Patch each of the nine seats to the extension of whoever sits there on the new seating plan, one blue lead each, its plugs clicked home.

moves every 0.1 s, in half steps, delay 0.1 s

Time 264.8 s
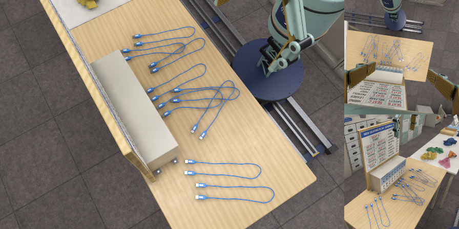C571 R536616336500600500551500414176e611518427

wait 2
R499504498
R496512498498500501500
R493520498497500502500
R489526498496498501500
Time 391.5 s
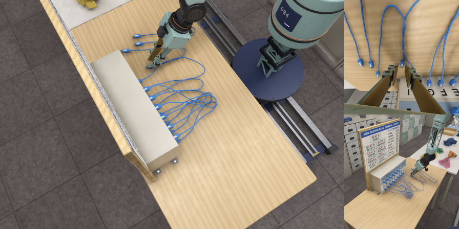C571 R472759408452587488524500403026e532569426

R502524499500496500500
R499528498
R500520500
R500510500
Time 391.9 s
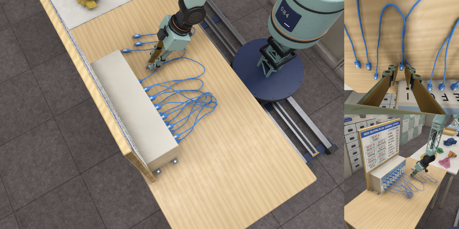C571 R472764407452587487526500403026e529574425

R500508500
hold
hold
R500500500500500500474
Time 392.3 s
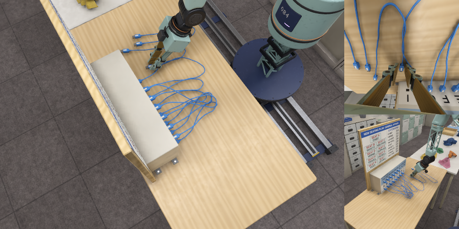C571 R472765407452587487526500403026e528574425

hold
R500500500
hold
hold
hold
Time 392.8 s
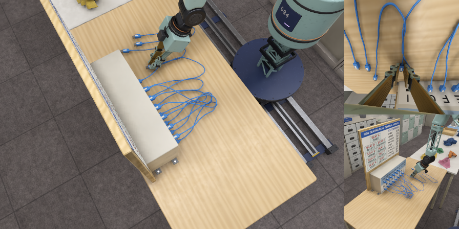C571 R472765407452587487526500403015e528574425

hold
hold
R500474500500498500500
R500446500500494500500
R501418494500488500500
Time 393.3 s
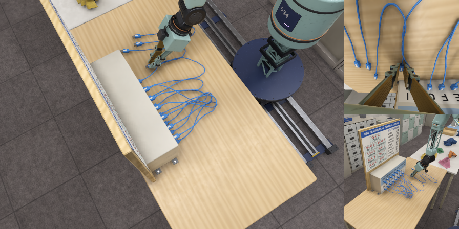C571 R472759407451586486528500404015e531570427

R494408485499482498500
R488410464500476497500
R482418443499472498500
R477432430499476498500
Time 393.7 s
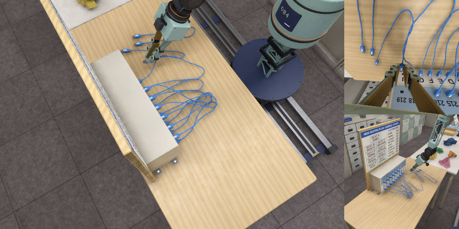C571 R470741401455587479542501409015e542555432

R475440431498480501500
R478454441498486501500
R482472453
R483494470
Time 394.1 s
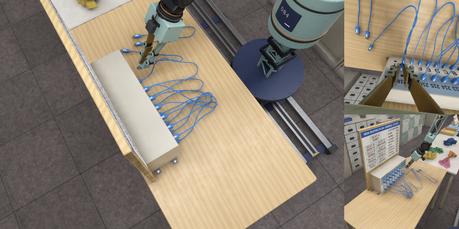C571 R466731388458587475551501414015e548551430

R482506483
R487510492
R492506496
hold
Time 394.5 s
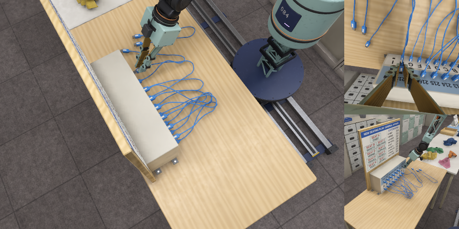C571 R463733386457587475551500414015e546553429

hold
hold
R498498497
R494498495
R490498493
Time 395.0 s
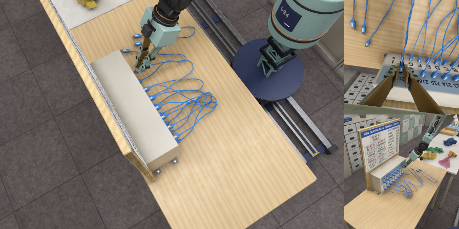C571 R463733386457587474551500414015e546553428

R487500492
R486500491
R483500490
R479500488
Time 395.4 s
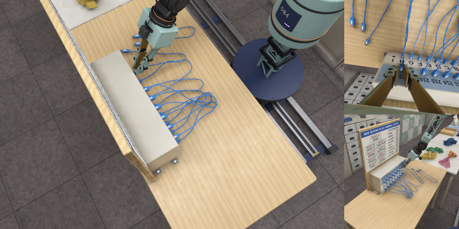C571 R460732384457587475551500414015e545554428

R478500487
hold
hold
hold
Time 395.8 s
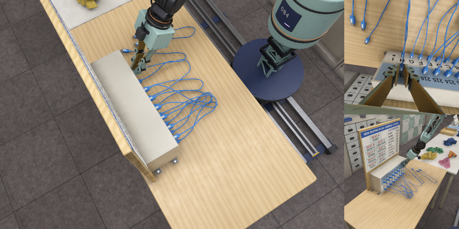C571 R459732383458588476551501414015e545555427

hold
R492498496
R500500500498500504511
R501500502
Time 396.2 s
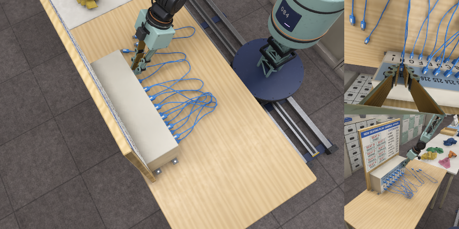C571 R459733383458587475551500414015e545555427

hold
hold
R503496500
R512478506
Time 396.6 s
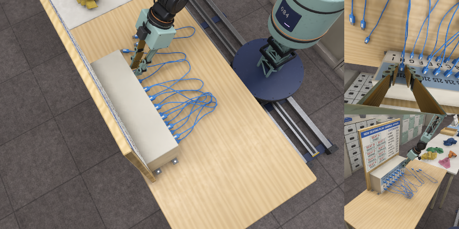C571 R459732384457587475551500414026e545554428

R521458514
R528444524499504498500
R529450536499506498500
R517478550500508500500
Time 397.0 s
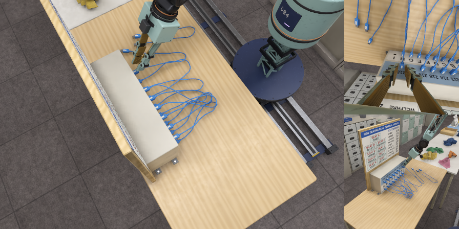C571 R463723387456586475550500413026e553546433

R505514564502510499500
R489548576502514499500
R485562589502518499500
R479566596500520500500
